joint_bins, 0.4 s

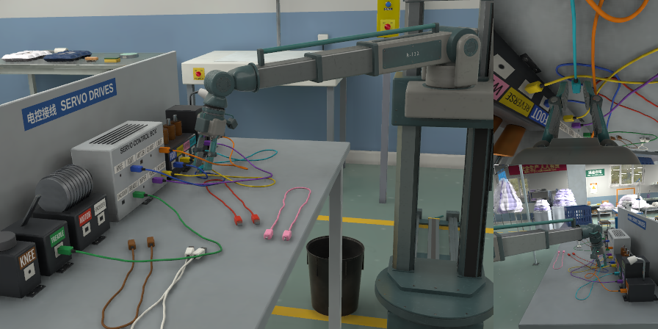R joints 51 87 165 165 2 -71 -31, 594 -655 40, 20 -19 -96, 36 93 -11, 26. Torso joints 634. Base. Camera 2114 -59 537, -91 -28 -30, -28 96 -4

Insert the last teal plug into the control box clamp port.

128 128 128 128 128 128 128 0 128 128 128 128
